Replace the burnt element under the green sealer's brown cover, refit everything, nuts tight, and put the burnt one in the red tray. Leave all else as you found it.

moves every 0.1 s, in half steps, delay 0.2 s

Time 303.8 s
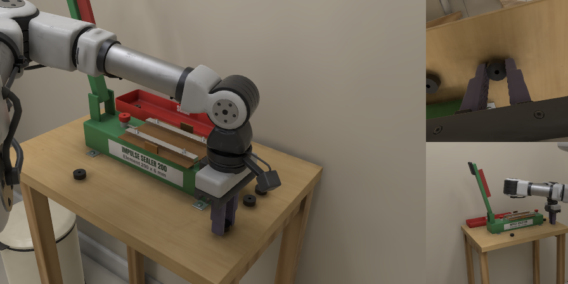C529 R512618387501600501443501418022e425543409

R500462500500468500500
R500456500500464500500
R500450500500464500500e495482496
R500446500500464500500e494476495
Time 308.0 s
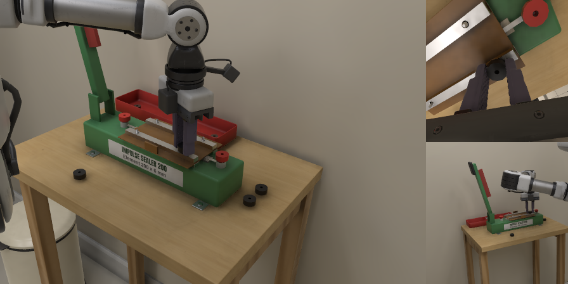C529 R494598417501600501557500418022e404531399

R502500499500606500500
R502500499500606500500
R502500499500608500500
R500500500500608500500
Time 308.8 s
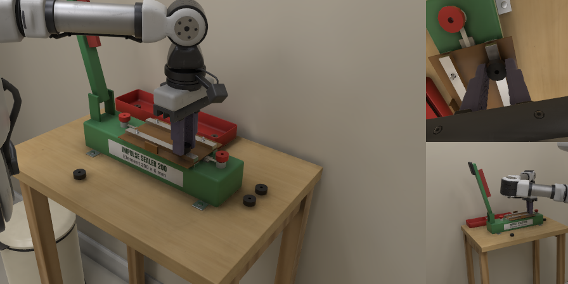C529 R494598417501600501433501426022e404539400

R502500499498608501500
R502500499500608500500
R502500499500608500500
R500500500500608500500
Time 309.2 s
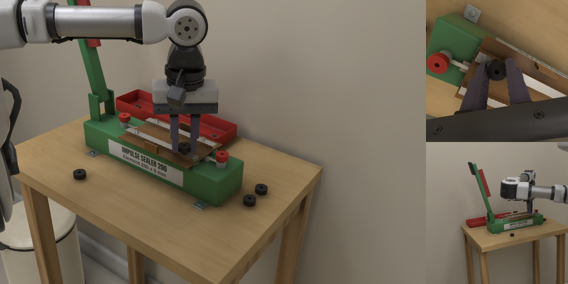C529 R494598417501600501401501487022e404542401

R500500500500606500500
R500500500500600500500
R500500500500562500500e501514502
R500500500500522500500
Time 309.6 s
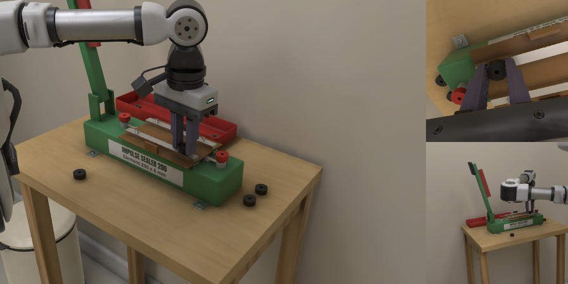C529 R494598417501600500422501563022e404545401

hold
hold
R500500500500500500510
R500500500500500500509
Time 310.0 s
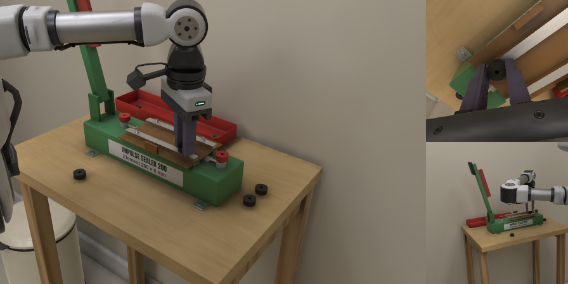C529 R494598417501600500451500587022e404547401

hold
hold
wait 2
R500500500500492500500
R500500500500454500500
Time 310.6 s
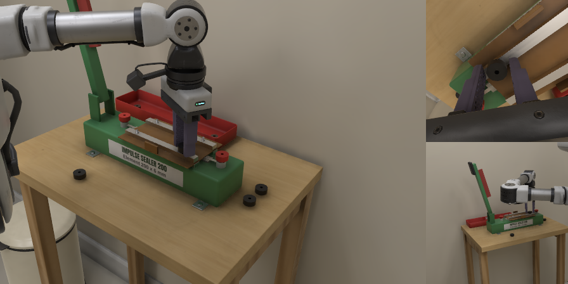C529 R494598417501600500451500587031e404547401

R500500500500412500500
R500500500500392500500
R500500500500390500500
R500500500500390500500
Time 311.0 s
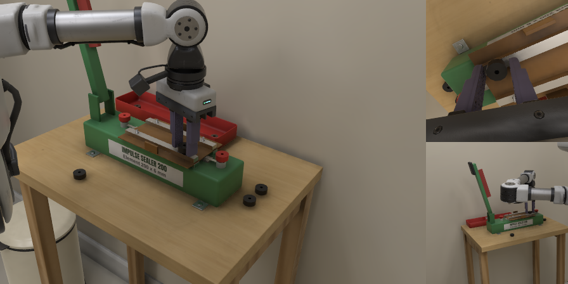C529 R494598417501600500425500566031e404545401

R499500498500390500500
R499500498500390500500
R500500500499388498500
R501500502499388498500
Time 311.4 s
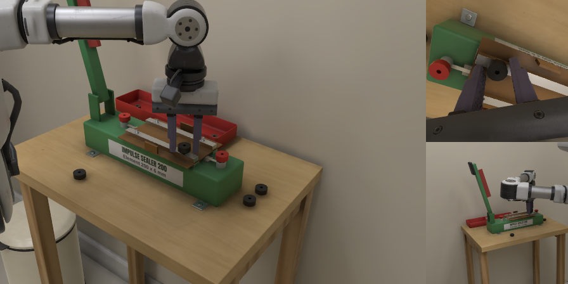C529 R494598417501600501401501489031e404542401

R500500500500390500500
R500500500500390500500e502488499
R500500500500390500500
R500500500500390500500
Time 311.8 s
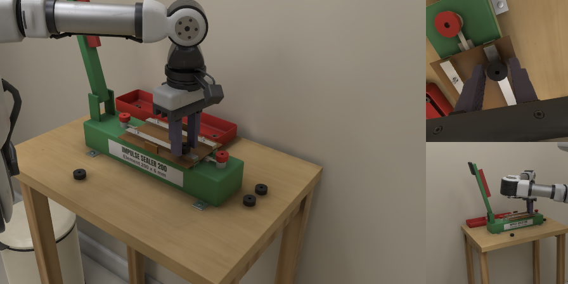C529 R494598417501600500442501419031e404538400

R500500500500390500500
R500500500500390500500
R500500500500388500500
R500500500500388500500
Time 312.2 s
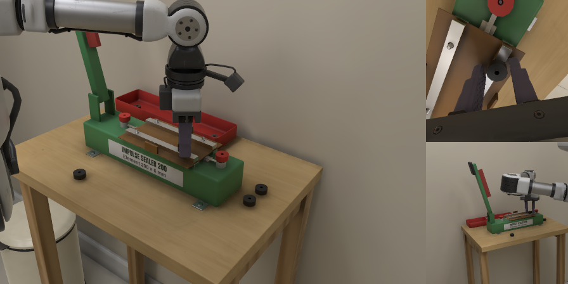C529 R494598417501600500521500402031e404534399

R500500500500390500500
R500500500502390499500
R500500500502390499500
R500500500500390500500
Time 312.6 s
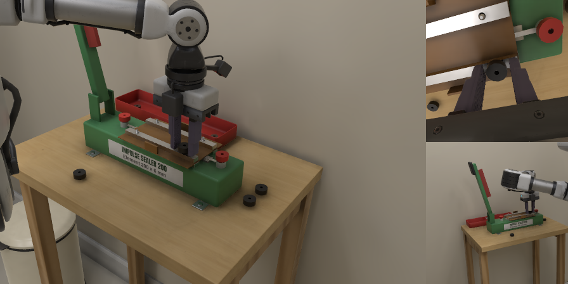C529 R494598417501600500587499450031e405529398

R500500500500390500500e506480495
R500500500500390500500e498508501
R500500500500390500500e497510502
R500500500500388500500
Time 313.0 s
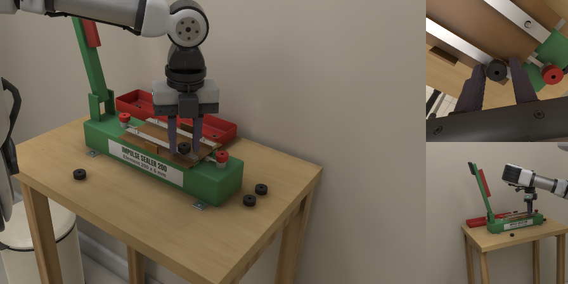C529 R494598417501600501595499531031e406523397

R500500500500396500500
R500498500500436500500
R500500500500478500500
R500500500
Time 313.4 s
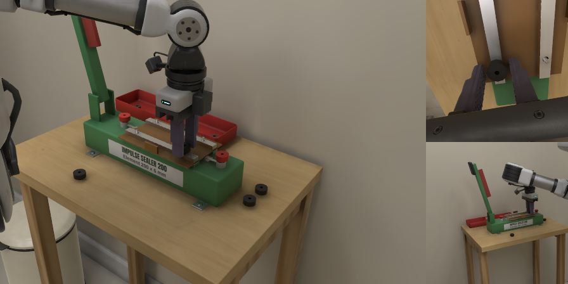C529 R494598417501600501543499590031e406522397

R500500500500500500469
hold
hold
hold
hold
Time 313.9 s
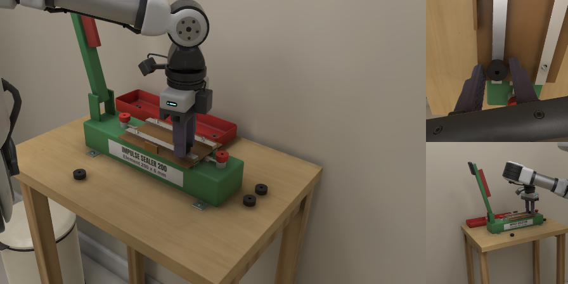C529 R494598417501600501533499594031e407521396

hold
R500500500500508500500
R500500500500548500500
R500500500500588500500
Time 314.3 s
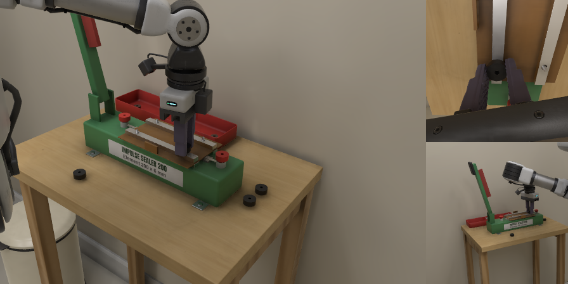C529 R494598417501600501534499594023e407521396

R500500500500606500500
R500500500500610500500
R500500500500610500500e493534508
R500500500500610500500
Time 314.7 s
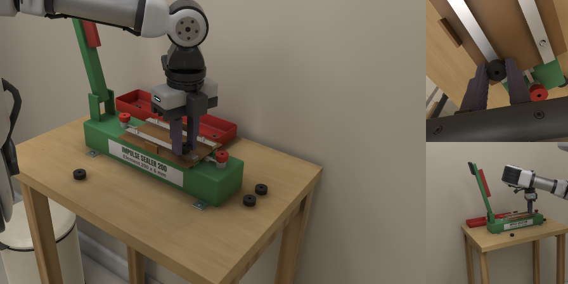C529 R494598417501600501584499554023e405525397

R500500500500612500500
R500500500500612500500
R500500500500610500500
R500500500500610500500
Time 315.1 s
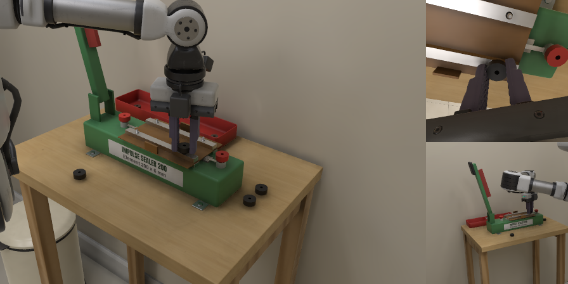C529 R494598417501600500597499474023e404531399

R500500500500610500500
R500500500500610500500
R500500500500610500500
R500500500500612500500e501524504
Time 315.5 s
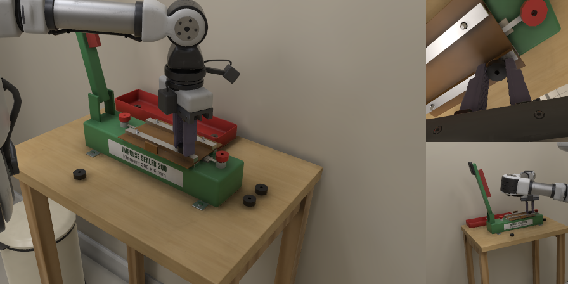C529 R494598417501600500546499411023e404536399

R500500500500612500500
R502500499500610500500
R502500499500610500500
R500500500500610500500
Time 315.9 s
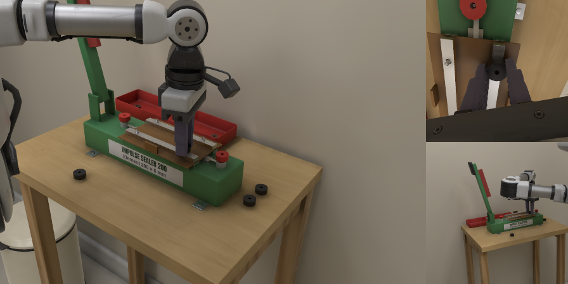C529 R494598417501600500465500406023e404540400

R500500500500610500500
R500500500500612500500
R502500499500612500500
R502500499500610500500
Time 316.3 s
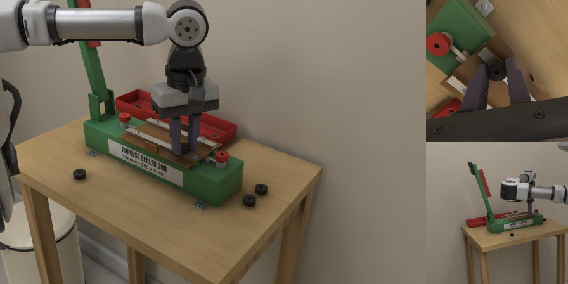C529 R494598417501600500407501463023e404543401

R500500500500610500500
R500500500500612500500e501516502
R500500500500610500500
R500500500500602500500
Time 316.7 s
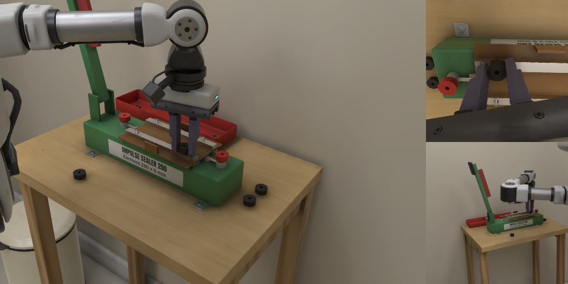C529 R494598417501600500410501544023e404546401

R500500500500564500500
R500500500500524500500
hold
hold
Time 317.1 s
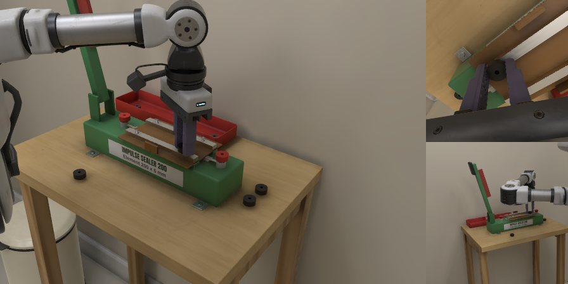C529 R494598417501600500451500587023e404548401

R500500500500500500510
R500500500500500500509
hold
hold
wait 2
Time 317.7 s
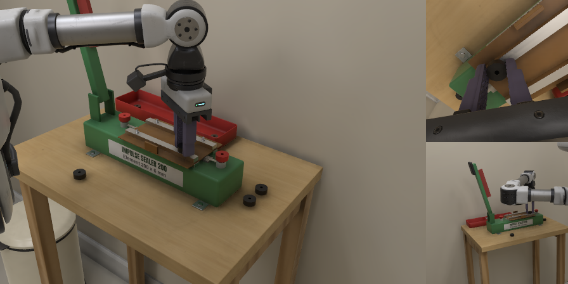C529 R494598417501600500451500587024e404548401

R500500500500492500500
R500500500500452500500
R500500500500412500500
R500500500500394500500
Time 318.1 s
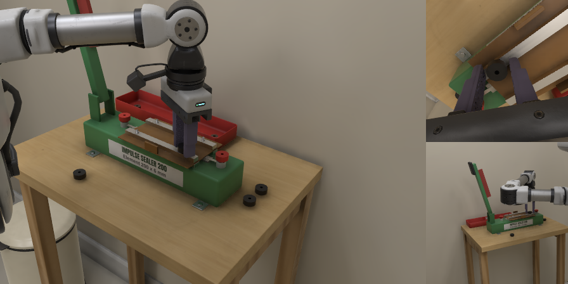C529 R494598417501600500451500587032e404548401

R500500500500390500500e500496500
R500500500500390500500
R500500500500390500500
R500500500500388500500
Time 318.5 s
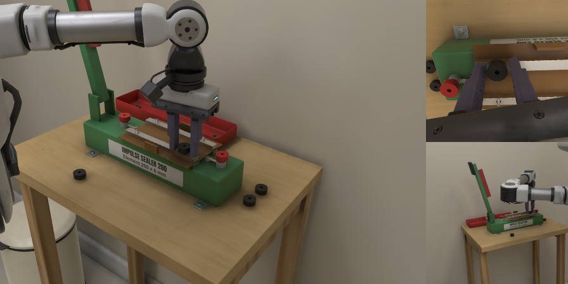C529 R494598417501600500408500540032e404546401

R500500500500388500500
R500500500500390500500
R500500500500390500500
R500500500502390499500
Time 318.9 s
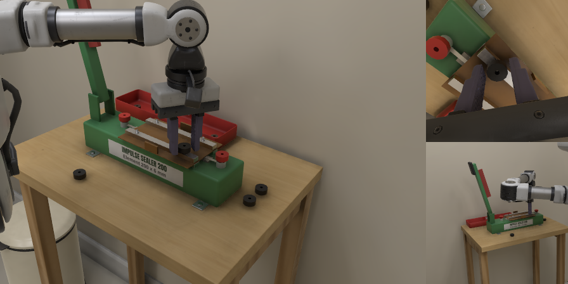C529 R494598417500600500414501449032e404543401

R500498500502390499500
R500500500499390498500
R500500500499390498500
R500500500500390500500e502490499
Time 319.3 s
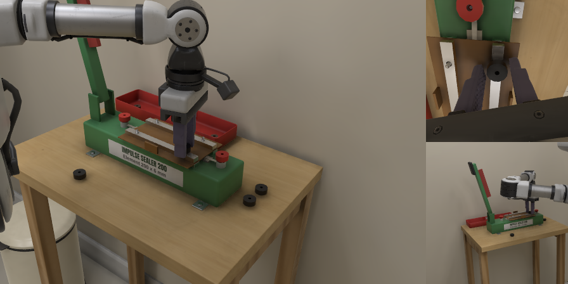C529 R494598417501600501480501402032e404539400

R500500500500388500500
R500500500500388500500
R500500500500390500500
R500500500500390500500
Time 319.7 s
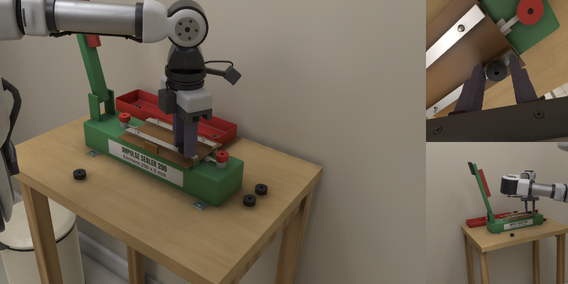C529 R494598417501600500559500419032e404537400

R500500500500390500500
R500500500500390500500
R500500500500390500500
R500500500500390500500
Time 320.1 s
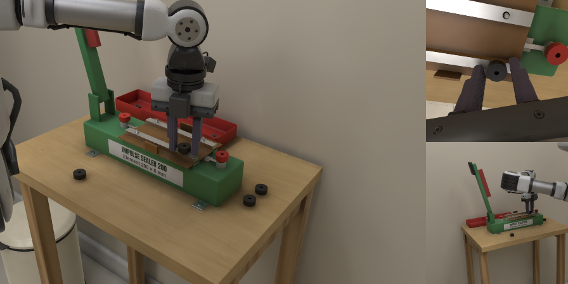C529 R494598417501600500599499489032e404531399

R500498500500390500500
R499500498500388500500e505476494
R500500500500396500500
R500500500500436500500
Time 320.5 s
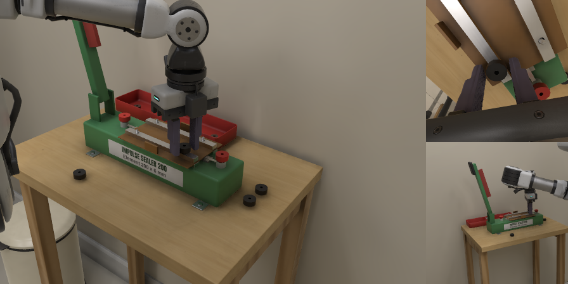C529 R494598417501600500575499566032e406525397

R500500500500478500500
R500500500
R500500500500500500469
hold
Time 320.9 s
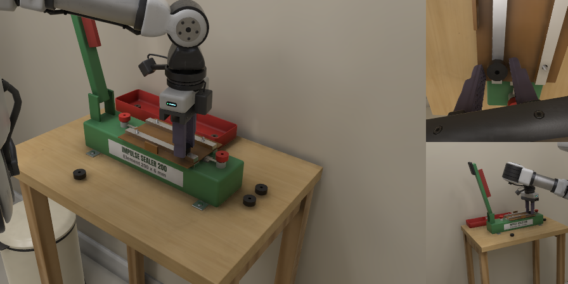C529 R494598417501600501534499594032e406522397

hold
hold
hold
hold
R500500500500508500500
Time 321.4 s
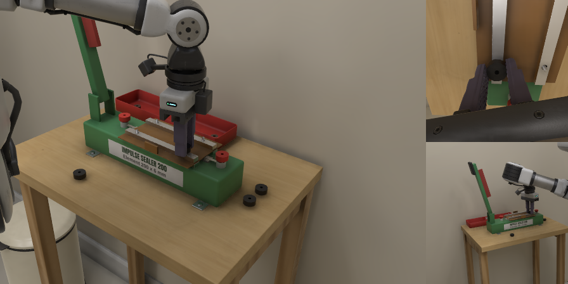C529 R494598417501600501534499594023e406522397

R500500500500546500500
R500500500500588500500
R500500500500608500500
R500500500500610500500
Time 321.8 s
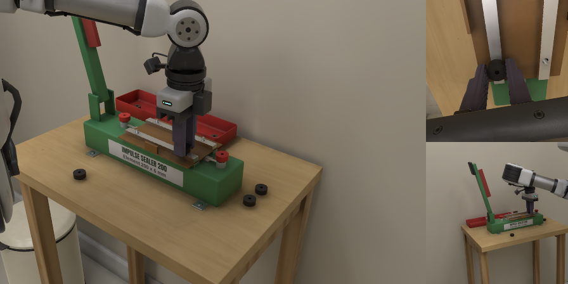C529 R494598417501600501547499588023e406523397

R500500500500610500500e493534508
R500500500500610500500
R500500500500610500500
R500500500500610500500
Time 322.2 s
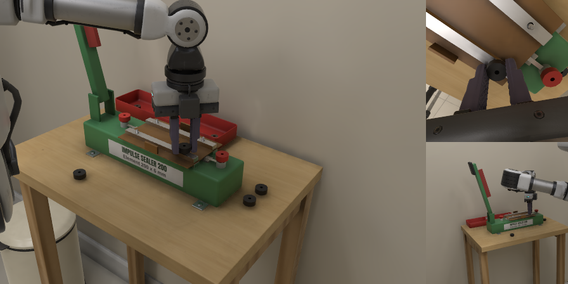C529 R494598417501600501599499516023e405529398

R500500500500612500500
R500500500500612500500
R500500500500610500500
R500500500500610500500
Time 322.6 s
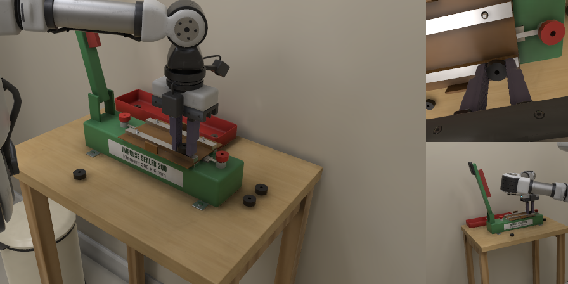C529 R494598417501600500578499437023e404534399

R500500500500610500500
R502500499500610500500
R502500499502612499500
R502500499502612499500e500522503
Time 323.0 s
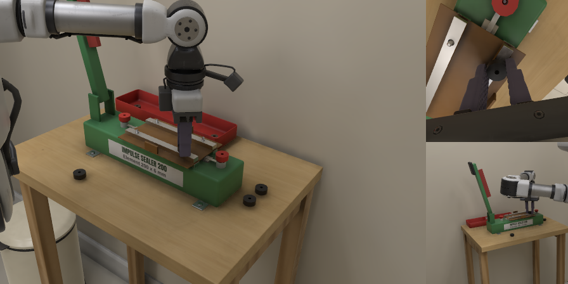C529 R494598417501600500516500401023e404538400

R502500499500610500500
R502500499500610500500
R502500499500612500500
R502500499500612500500
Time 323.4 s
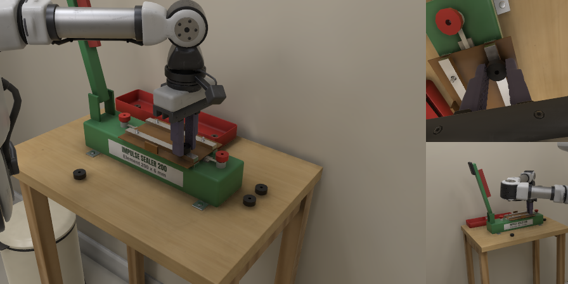C529 R494598417501600500430501429023e404542401

R502500499500610500500
R502500499500610500500
R502500499500610500500e501514502
R502500499500610500500
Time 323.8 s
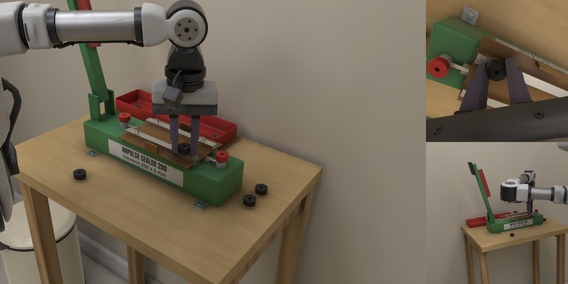C529 R494598417501600500400501504023e404545401

R500500500500612500500
R500500500500604500500
R500500500501564502500
R500500500501522502500
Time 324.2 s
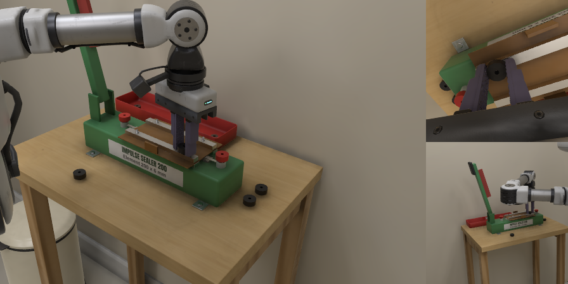C529 R494598417501600500428501570023e404548401

R500500500500504500500
hold
hold
R500500500500500500510
R500500500500500500508
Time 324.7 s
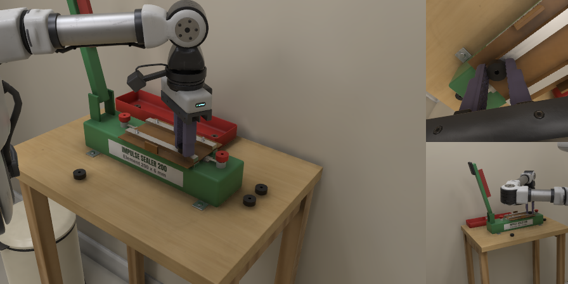C529 R494598417501600500451500587023e404548401

hold
hold
R500500500500492500500
R500500500500454500500
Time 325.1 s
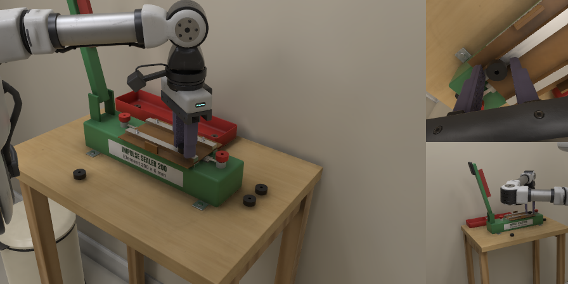C529 R494598417501600500451500587033e404548401

R500500500500412500500e500496500
R500500500500394500500
R500500500500390500500
R500500500500388500500
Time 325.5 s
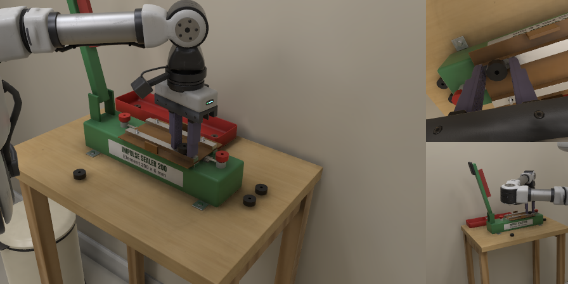C529 R494598417501600500418500558031e404547401

R500500500500388500500
R500500500500390500500
R500500500500390500500e500496500
R499500498500390500500
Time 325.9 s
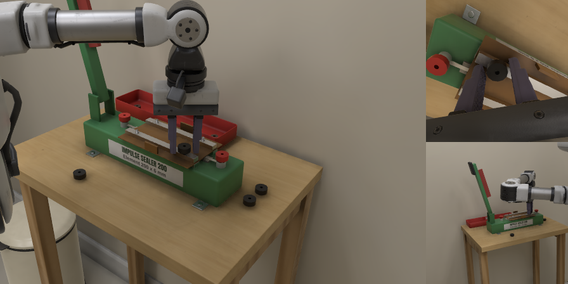C529 R494598417500600500402501478031e404545401

R502500499500390500500
R500500500502390499500
R500500500502390499500
R500498500499390498500
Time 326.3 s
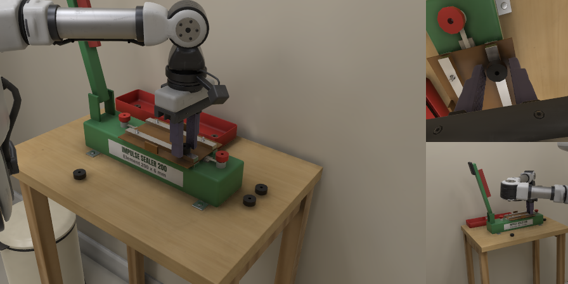C529 R494598417500600500450500413031e404542401

R500500500499388498500
R500500500500388500500
R500500500500390500500
R500500500500390500500
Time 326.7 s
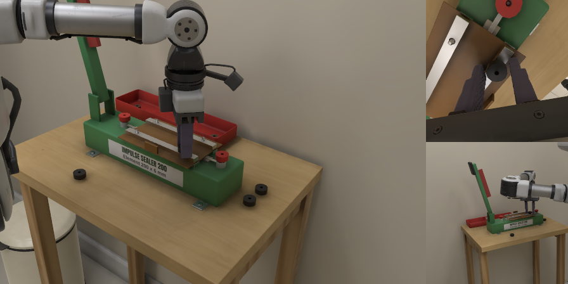C529 R494598417501600500532500405031e404539400

R500500500500390500500
R500500500500390500500
R500500500500390500500
R498498501500390500500
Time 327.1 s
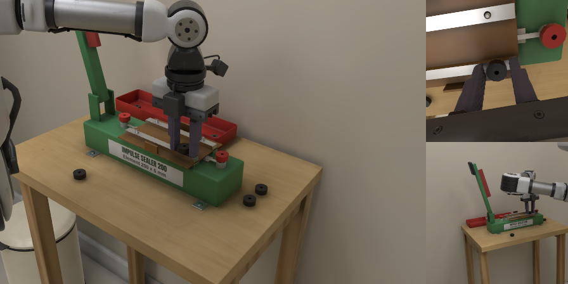C529 R494598417501600500587499450031e404534399

R500500500500388500500e502482496
R500500500500388500500
R500500500500390500500
R500500500500390500500
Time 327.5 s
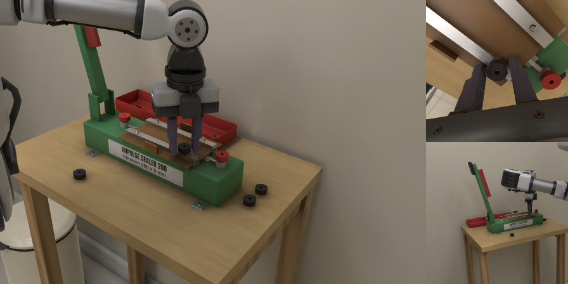C529 R494598417501600501595499531031e405529398

R500500500500398500500
R500500500500436500500
hold
R500500500500496500500
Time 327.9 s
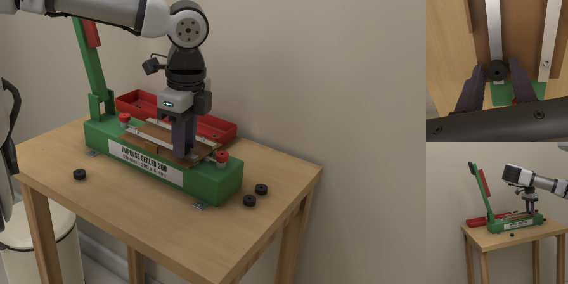C529 R494598417501600501543499590031e406523397

R500500500500500500469
hold
hold
hold
hold
